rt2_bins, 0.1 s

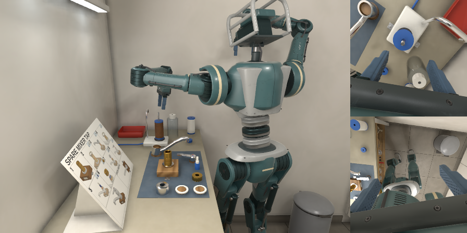R 320 -146 533, 0 0 -100, 0 -100 0, 110. L 418 349 236, -1 15 -99, 100 2 0, 72. Base. Camera -826 674 570, 91 -30 -30, -32 -95 -2

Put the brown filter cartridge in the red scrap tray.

0 128 128 128 128 128 128 0 124 134 120 131 129 130 89 128 128 128
